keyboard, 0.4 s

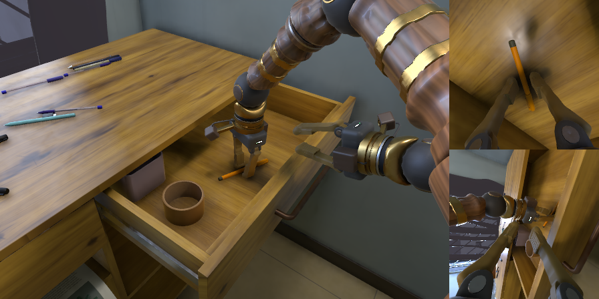R 158 345 468, -64 33 69, 23 95 -23, 22. L 62 506 569, 0 100 0, -51 0 86, 24. Camera 522, 2 62 78, 100 -3 0

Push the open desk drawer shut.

L> d1 r8
